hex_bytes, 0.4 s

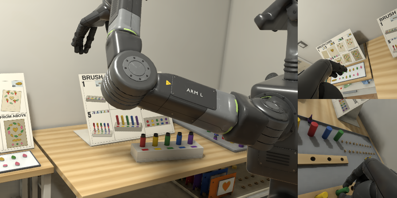R 526 480 1629, 0 100 0, -99 0 11, 2, tips 15 33 124, 16 58 126, 7 43 74, -10 40 66, -21 39 60. L -132 125 977, 0 100 0, 81 0 -58, 96, tips 15 12 123, 21 -106 124, 4 -106 125, -13 -107 122, -28 -104 102. Base. Camera 543, 2 25 97, 100 -8 0

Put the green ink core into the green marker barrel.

8017FB7B8800800800FFF8198977C481277B7BC8018007DF8007FE7E08077FE7DF800800800800800800000800800800800800800800800800800800800800800800800800800
